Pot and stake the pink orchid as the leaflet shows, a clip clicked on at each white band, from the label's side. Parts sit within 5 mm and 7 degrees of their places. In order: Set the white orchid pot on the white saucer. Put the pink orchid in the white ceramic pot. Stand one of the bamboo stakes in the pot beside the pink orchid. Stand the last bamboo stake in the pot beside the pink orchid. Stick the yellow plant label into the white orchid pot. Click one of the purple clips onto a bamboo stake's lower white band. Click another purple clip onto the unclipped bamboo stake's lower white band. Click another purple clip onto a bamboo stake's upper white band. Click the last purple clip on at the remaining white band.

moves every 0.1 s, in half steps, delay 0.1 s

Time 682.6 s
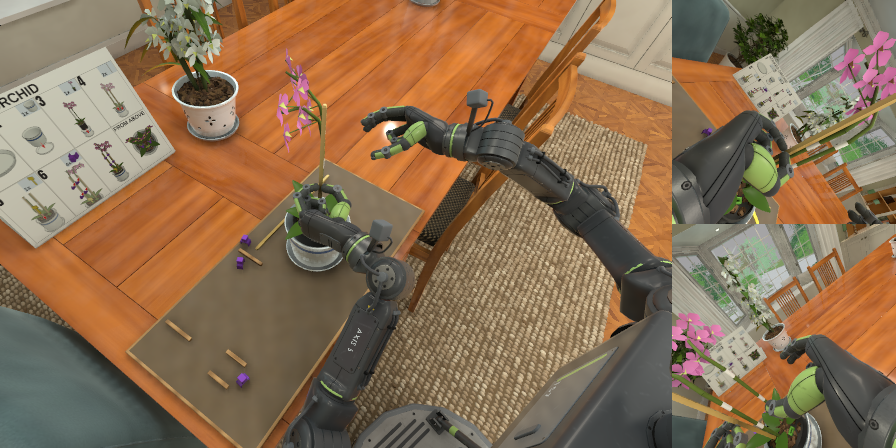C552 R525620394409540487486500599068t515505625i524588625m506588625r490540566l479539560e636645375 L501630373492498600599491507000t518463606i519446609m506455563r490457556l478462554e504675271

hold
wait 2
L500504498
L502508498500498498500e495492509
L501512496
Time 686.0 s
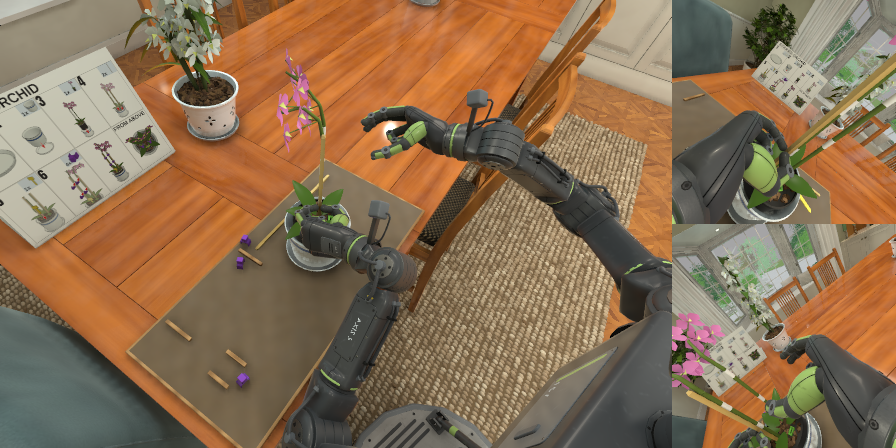C552 R525620394409540487486500599068t515505625i524588625m506588625r490540566l479539560e636645375 L501648374491537592599495512000t518463606i519446609m506455563r490457556l478462554e504673274

L500508498
L500508498
L500510498
hold
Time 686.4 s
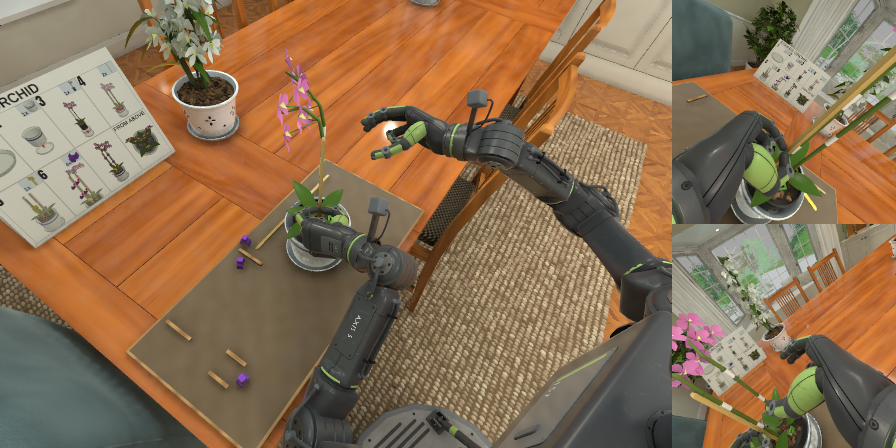C552 R525620394409540487486500599068t515505625i524588625m506588625r490540566l479539560e636645375 L501649374491539591599495512000t518463606i519446609m506455563r490457556l478462554e504673275

L500500498
hold
hold
hold
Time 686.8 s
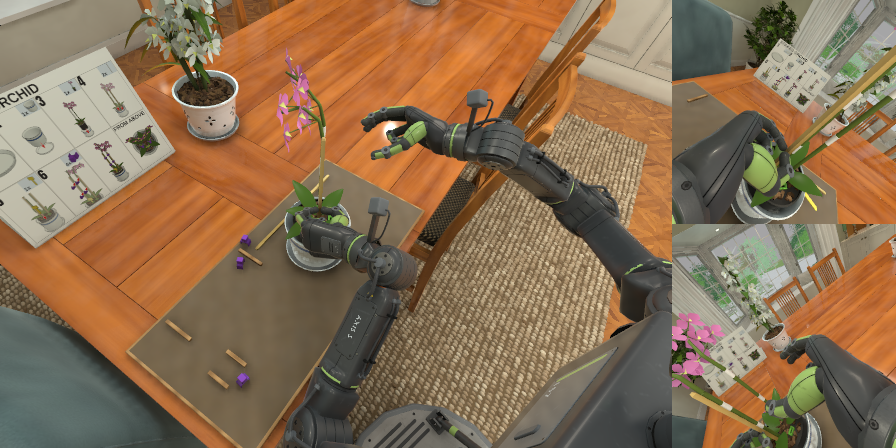C552 R525620394409540487486500599068t515505625i524588625m506588625r490540566l479539560e636645375 L501649374491540591599495512000t518463606i519446609m506455563r490457556l478462554e504673275

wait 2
L500502498t500497499i500503499
Lt500499500i500501500
Lt500501500i500499500
Lt500504501i500496500
Lt500506501i500494500
Lt500507501i499490499m500501505r500502503l500500503
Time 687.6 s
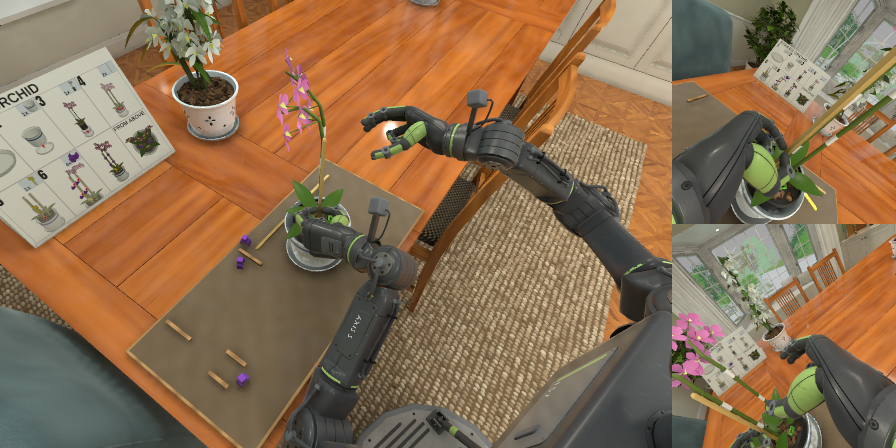C552 R525620394409540487486500599068t515505625i524588625m506588625r490540566l479539560e636645375 L501649374491539591599495512001t518465606i519444609m506455563r490457556l478462554e504673275

Lt500504500m500502507r500501503
Li499496499m500502508r500502506l501500502
L499500494i499499500m500500506r500501503l501500501
L500496486m500499504l501499501
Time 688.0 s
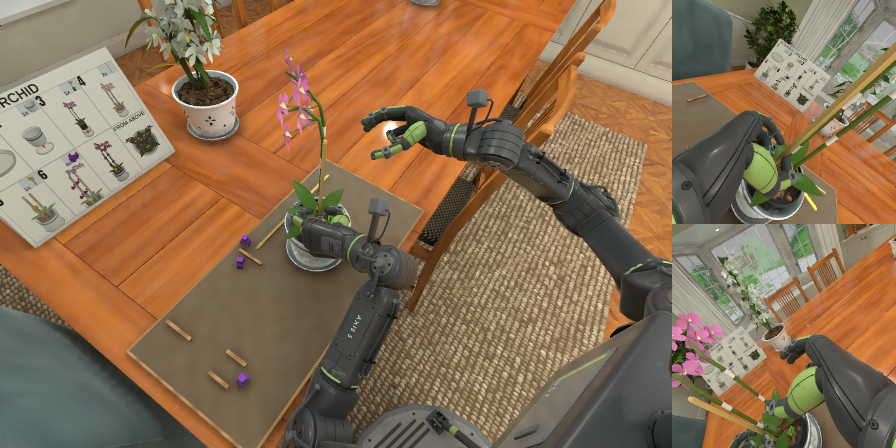C552 R525620394409540487486500599068t515505625i524588625m506588625r490540566l479539560e636645375 L501649374491539591599495512009t518470606i518435608m506457571r490459561l478462557e504673275

L501492473r500500502
L505484459l500499501
L505480448m500500501r500500502l500500501
L504484455r500500502l500500501
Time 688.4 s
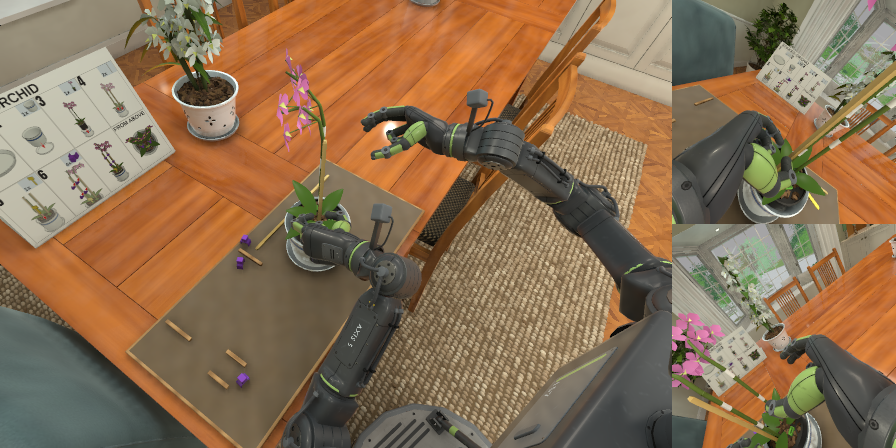C552 R525620394409540487486500599068t515505625i524588625m506588625r490540566l479539560e636645375 L501646368491539592599495512010t518470606i518435608m506456573r490459563l479461558e503674273

L503490469r500500502l500500501
L502496486r500500502
hold
Lr500501501
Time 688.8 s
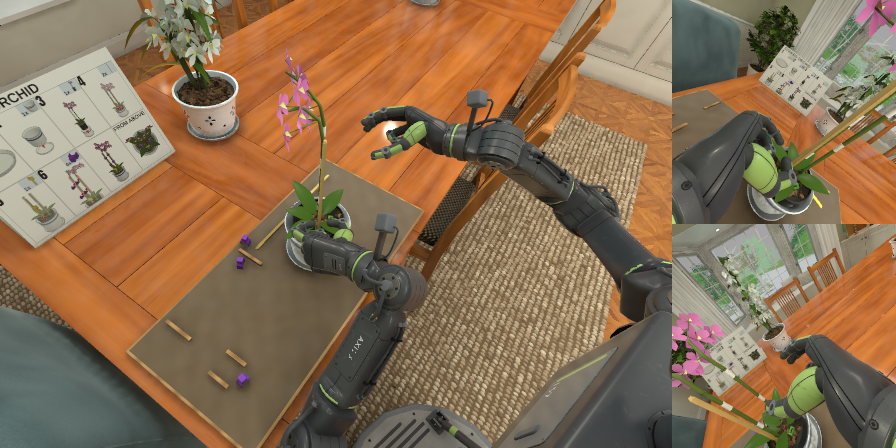C552 R525620394409540487486500599068t515505625i524588625m506588625r490540566l479539560e636645375 L502644363491539591599495512010t518470606i518435608m506457574r490459565l478462559e502675270

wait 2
R519492503503498493500
R538484510508496486500
R562474519512494478500
R579470525514492473500
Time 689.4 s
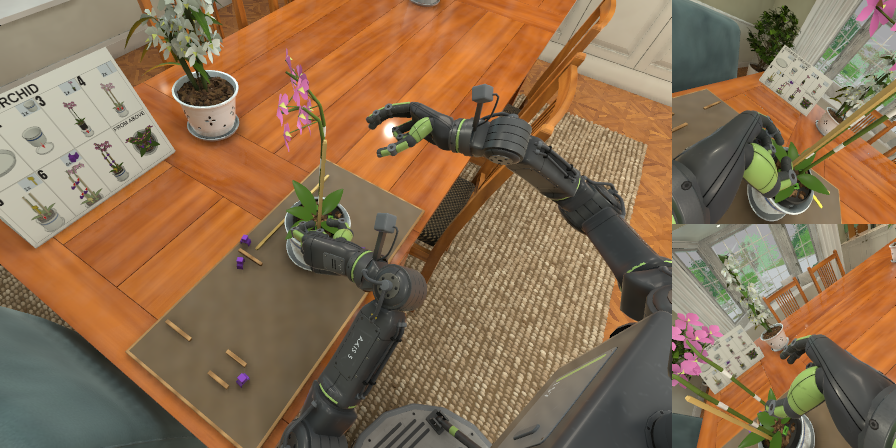C552 R529618396412545487485499599068t515505625i524588625m506588625r490540566l479539560e639642376 L502644363491539591599495512010t518470606i518435608m506457574r490460566l478462559e503675270

R590464529513492471500
R592466528511492470500
R592466528511492472500
R592468526510492474500 L497502496
